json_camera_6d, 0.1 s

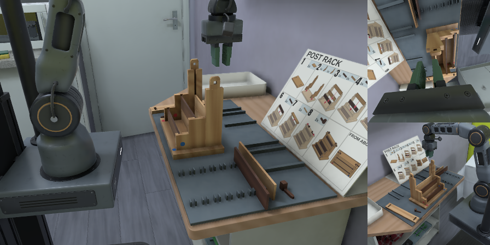R 100 -168 775, 3 90 43, -98 11 -18, 18. Base. Camera 457, -2 -91 -42
{"arm": {"position": [0.100, -0.168, 0.775], "rotation": [0.212, 0.413, -0.886, -0.977, 0.114, -0.180], "gripper": 0.018}, "base": [0.000, 0.000, 0.000]}

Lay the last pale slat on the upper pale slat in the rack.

{"arm": {"position": [0.123, -0.140, 0.738], "rotation": [0.211, 0.410, -0.887, -0.977, 0.113, -0.180], "gripper": 0.018}, "base": [0.000, 0.000, 0.000]}
